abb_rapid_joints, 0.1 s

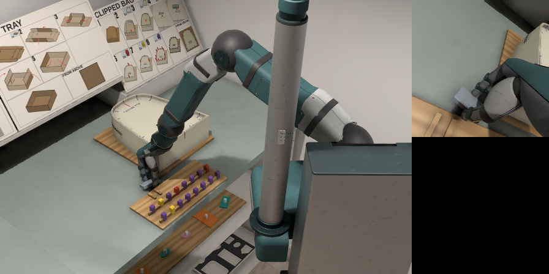R joints -53 59 93 2 15, 390 482 819, -24 -5 -97, 74 64 -21, 26, tips 18 17 126, 21 58 127, 4 58 126. Torso joints 717. Base. Camera -928 318 1979, 80 0 -60, 0 -100 1
MoveAbsJ [-53.3,59.5,92.9,2.2,15.3], vmax, fine, tool0;
g_MoveTo 26.1;
Set_thumb [17.6,16.9,126.3];
Set_index [21.5,58.4,126.5];
Set_middle [3.5,57.7,126.3];
Set_torso [717.3];
Set_base [0.0,0.0,0.0];

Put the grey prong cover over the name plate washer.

MoveAbsJ [-53.6,57.5,93.7,3.2,15.6], vmax, fine, tool0;
g_MoveTo 10.9;
Set_thumb [17.4,25.4,125.5];
Set_index [21.1,54.2,125.1];
Set_middle [3.7,55.5,126.5];
Set_base [-0.1,0.0,0.0];
